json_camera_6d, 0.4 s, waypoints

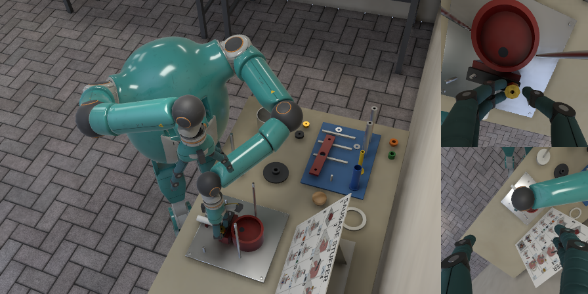R -48 71 1264, 9 63 77, 92 -35 18, 126, tips 0 -75 146, 12 74 147, -12 74 147. L 2 261 1580, 14 67 73, -12 75 -66, 25, tips 0 21 145, 12 -21 147, -12 -20 146. Base. Camera 1463, -10 -63 -77
{"right": {"position": [-0.048, 0.071, 1.264], "rotation": [-0.384, -0.689, 0.615, 0.919, -0.352, 0.179], "gripper": 0.126, "thumb": [0.000, -0.075, 0.146], "index": [0.012, 0.074, 0.147], "middle": [-0.012, 0.074, 0.147]}, "left": {"position": [0.002, 0.261, 1.580], "rotation": [0.983, -0.009, -0.184, -0.116, 0.746, -0.656], "gripper": 0.025, "thumb": [0.000, 0.021, 0.145], "index": [0.012, -0.021, 0.147], "middle": [-0.012, -0.020, 0.146]}, "base": [0.000, 0.000, 0.000]}

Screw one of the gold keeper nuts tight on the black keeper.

{"right": {"position": [-0.048, 0.071, 1.264], "rotation": [-0.384, -0.689, 0.615, 0.919, -0.352, 0.179], "gripper": 0.126, "thumb": [0.000, -0.075, 0.146], "index": [0.012, 0.074, 0.147], "middle": [-0.012, 0.074, 0.147]}, "left": {"position": [0.003, 0.260, 1.581], "rotation": [0.669, -0.608, 0.426, 0.729, 0.427, -0.535], "gripper": 0.025, "thumb": [0.000, 0.021, 0.145], "index": [0.012, -0.020, 0.146], "middle": [-0.012, -0.020, 0.146]}, "base": [0.000, 0.000, 0.000]}
